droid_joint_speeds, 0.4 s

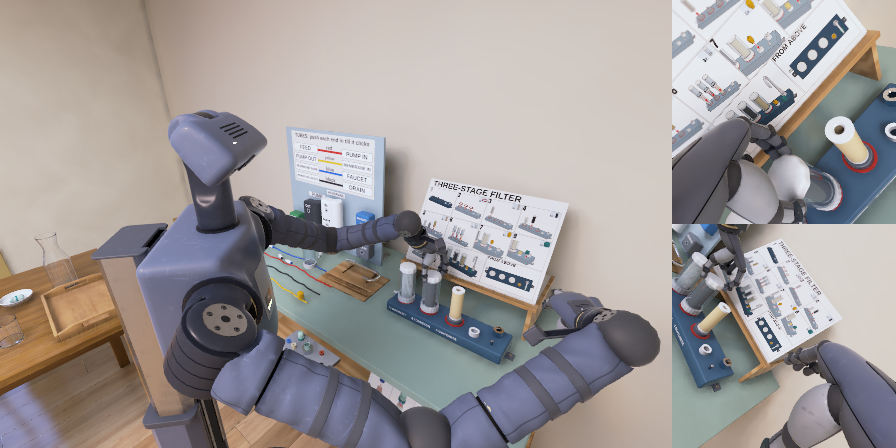R joints 61 17 -14 63 73 -83 -61, 698 -142 259, 29 31 -91, 22 90 38, 96, tips 15 -12 123, 21 106 124, 4 106 125, -13 107 122, -28 104 102. L joints 50 33 -42 105 24 -103 62, 593 223 169, 0 -1 -100, -90 -43 0, 50, tips 15 -13 125, 23 -78 126, 7 -78 126, -10 -41 66, -22 -39 60. Torso joints 747. Base. Camera 213 -602 742, 9 91 -41, 99 -12 -3

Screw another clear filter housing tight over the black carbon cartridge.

[0.00, 0.00, 0.00, -0.01, 0.00, 0.00, -0.01, 0.00, 0.000, 0.000, 0.000, 0.000, 0.000, 0.000, 0.000, 0.000, 0.000, 0.000, 0.000, 0.000, 0.000, 0.000, 0.000, -0.08, 0.25, 0.10, 0.05, 0.49, 0.59, -0.82, 0.68, 0.006, -0.082, -0.025, -0.002, 0.036, -0.010, -0.001, 0.036, -0.015, 0.001, 0.000, -0.006, 0.002, 0.000, -0.009, 0.000, 0.000, 0.000, 0.000]
